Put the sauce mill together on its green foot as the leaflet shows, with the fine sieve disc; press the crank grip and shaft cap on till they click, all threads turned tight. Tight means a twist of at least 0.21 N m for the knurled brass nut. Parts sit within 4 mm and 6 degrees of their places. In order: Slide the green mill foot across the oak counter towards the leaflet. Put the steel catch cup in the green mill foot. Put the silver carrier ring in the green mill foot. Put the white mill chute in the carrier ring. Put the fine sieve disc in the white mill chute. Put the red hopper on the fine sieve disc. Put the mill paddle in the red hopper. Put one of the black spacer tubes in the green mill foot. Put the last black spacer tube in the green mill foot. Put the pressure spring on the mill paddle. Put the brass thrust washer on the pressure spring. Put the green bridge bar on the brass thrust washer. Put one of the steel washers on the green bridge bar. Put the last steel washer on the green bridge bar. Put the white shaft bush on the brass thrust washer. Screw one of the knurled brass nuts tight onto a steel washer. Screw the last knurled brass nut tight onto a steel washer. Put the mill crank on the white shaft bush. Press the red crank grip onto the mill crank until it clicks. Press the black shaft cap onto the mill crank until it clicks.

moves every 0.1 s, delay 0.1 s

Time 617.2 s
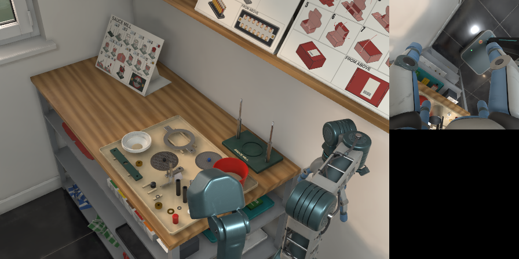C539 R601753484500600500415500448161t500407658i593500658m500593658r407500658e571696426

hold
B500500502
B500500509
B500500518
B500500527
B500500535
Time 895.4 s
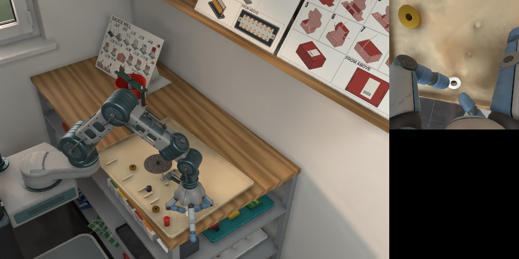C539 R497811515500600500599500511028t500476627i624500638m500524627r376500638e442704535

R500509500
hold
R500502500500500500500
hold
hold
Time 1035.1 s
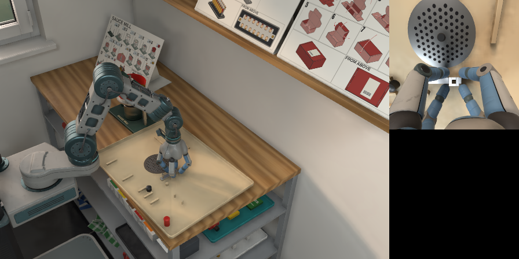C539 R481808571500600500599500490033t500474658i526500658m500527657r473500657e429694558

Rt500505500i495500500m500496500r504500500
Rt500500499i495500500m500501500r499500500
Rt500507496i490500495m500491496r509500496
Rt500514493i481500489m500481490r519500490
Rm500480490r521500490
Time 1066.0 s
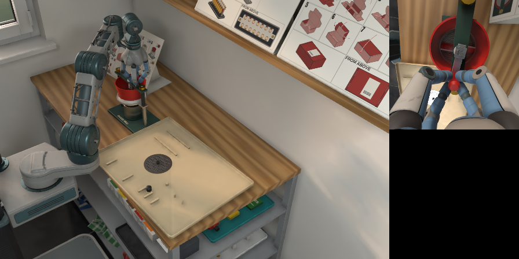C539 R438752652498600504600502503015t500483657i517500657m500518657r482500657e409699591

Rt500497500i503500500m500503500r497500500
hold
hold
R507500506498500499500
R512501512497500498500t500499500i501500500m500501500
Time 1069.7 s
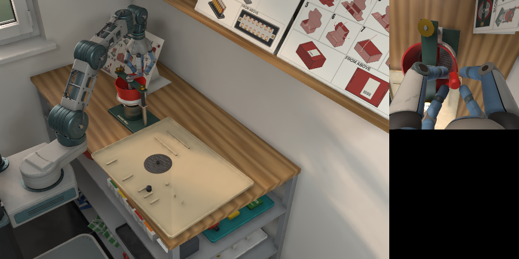C539 R441752675500600500600500503038t500471657i529500657m500529658r472500657e404701614

R500486500
R500486500
R500488500
R500493500
hold
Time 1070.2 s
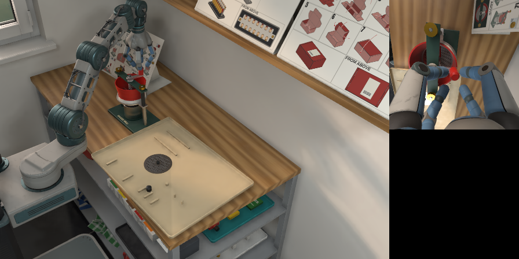C539 R441745675500600501600500503038t500471657i529500657m500529658r472500657e405704617

hold
Rt500500501i501500501r499500501
Rt500491504i514500505m500509503r485500504
Rt500473506i547500505m500530506r456500505
Rt500450503i575500493m500546504r428500495
Rt500447497i577500480m500555497r421500480
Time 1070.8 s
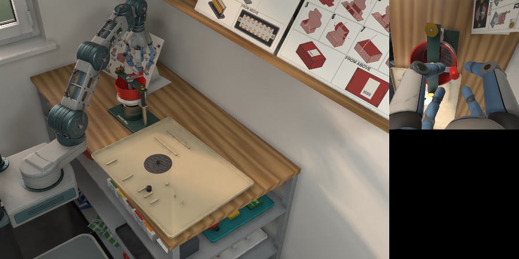C539 R441744675500600500600500503070t500455662i553500663m500544662r448500663e405704617

Ri555500477m500541494r442500476
Rt500481495
Ri514500490m500510497r487500489
hold
hold
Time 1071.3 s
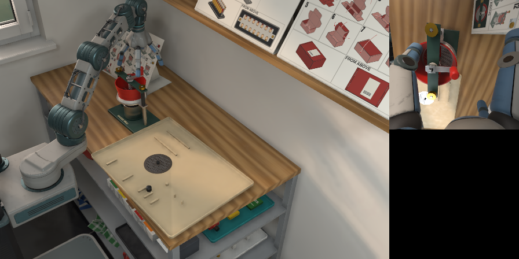C539 R441744675500600500600500503161t500407658i622500640m500592658r378500640e405704617

hold
Re495500503
hold
R499494500501500499500t500512500m500488500e494500503
R500485498502500498500e496499501
R501482489502498499500t500511500m500489500e497492492
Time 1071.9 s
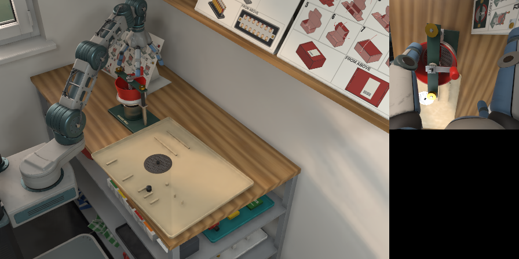C539 R441743675500600501600500503161t500409658i624500638m500591658r376500638e403704618

R504489473499495501500t500510499m500489499
R507498460497492501500t500511500m500489500
R506506456498491501500t500511500m500489500
R504510456499491501500t500512500m500488500
R505512456500492500500t500511500m500488500
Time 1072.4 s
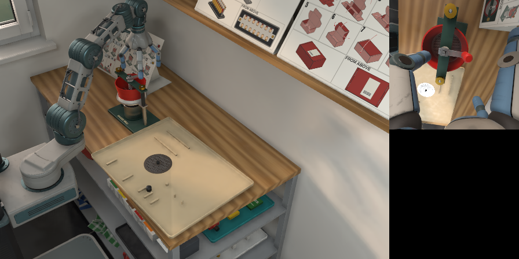C539 R443740660500600501599500513125t500429658i624500638m500573658r376500638e400695606

R505512460500493500500t500511500m500489500e486487473
R505510466500494500500t500512500m500488500e482494492
R504510471499494500500t500512500m500488500e478501511
R502515469499493500500t500512500m500488500e479505520
R502517463498493500500t500512500m500488500e484509517
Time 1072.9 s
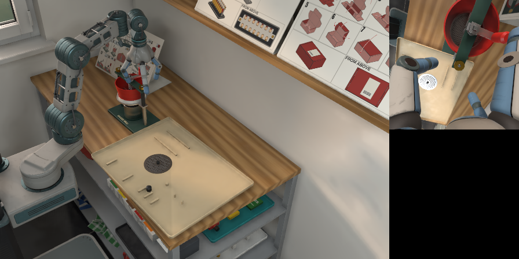C539 R446744641499600502597500526090t500447658i624500638m500556658r376500638e391690598

R504518458498493499500t500512500m500488500e488510510
R504517456498492499500t500513500m500488500
R504517456498491500500t500513500m500487500
R505516456498492500500t500513500m500487500
R506515456499492500500t500506500m500487500
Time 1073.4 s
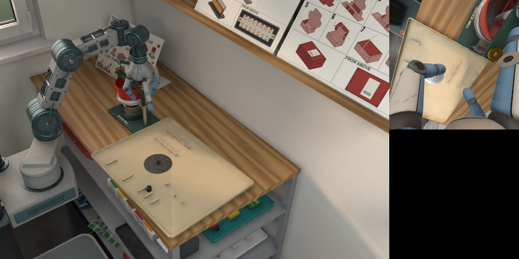C539 R448751619500600501592500540054t500466658i624500638m500539658r376500638e385696602

R505514457499492500500t500505500m500494500
R505514457499492500500m500494500
R506514457499491500500t500505498m500495498
R506514456499491500500t500501500m500497500
R506513456499492500500m500499500
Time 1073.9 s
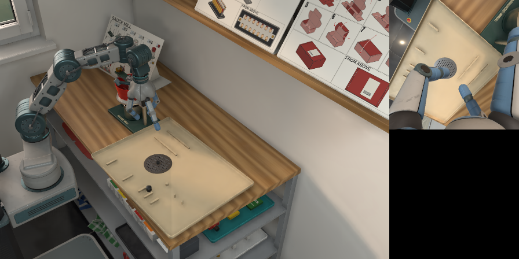C539 R451759596499600501584500554033t500475658i624500638m500526658r376500638e386703594

R506513456500492500500
R506513457500492499500
R505513457499492499500
R505513457499492500500
R506514457500492500500e511513481
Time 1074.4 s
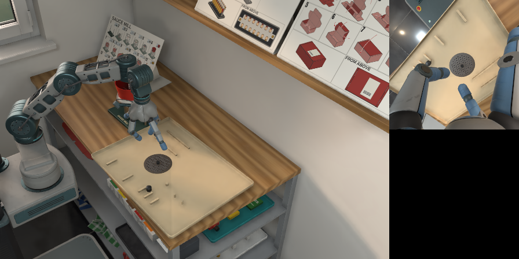C539 R454766573500600500575500566032t500475658i624500638m500525658r376500638e389709584

R506515457500492500500
R505519460499492500500
R504525464499493500500
R503532472500495499500
R502538483500497499500e508542489
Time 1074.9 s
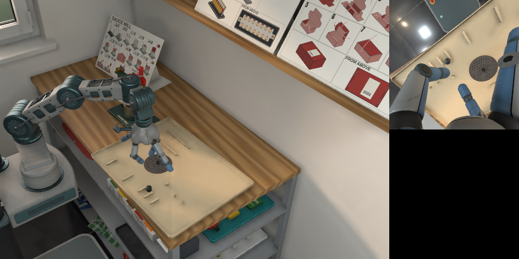C539 R457775551499600500564501577032t500475658i624500638m500525658r376500638e394718573

R501540493e509541496
R501537499e510537501
R500529500e509528503
R500520500
R500512501
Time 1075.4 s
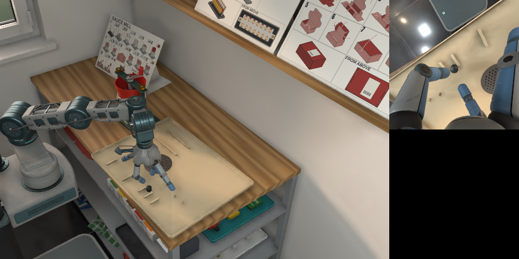C539 R457794546500600500562500579032t500475658i624500638m500525658r376500638e398738571

R499505500
hold
R500500500
hold
R500502500
R500508500e502508501
